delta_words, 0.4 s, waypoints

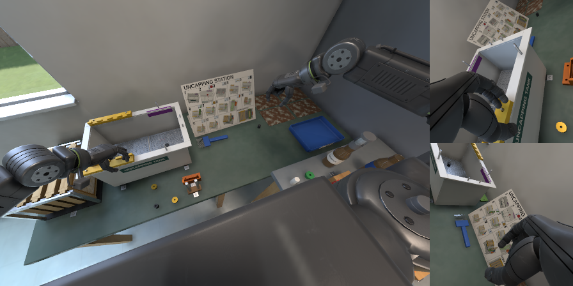R 214 348 399, 0 100 0, -81 0 58, 21, tips 13 16 105, 13 63 105, 5 36 62, -8 34 55, -18 33 50. L -327 456 206, -1 100 0, -42 -1 -91, 31, tips 13 -18 105, 20 -61 105, 5 -61 105, -8 -34 56, -18 -33 50. Base. Head -19 57. Camera 715, 0 84 54, 100 0 0

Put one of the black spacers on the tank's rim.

R right 0t500500500i500501500m500500499r500500500l500500500 L right 48 down 153 near 78 cw 25 tipright 1 close 1t500500499i500499500m500500501r500500500l500500500 B500500500 E500500
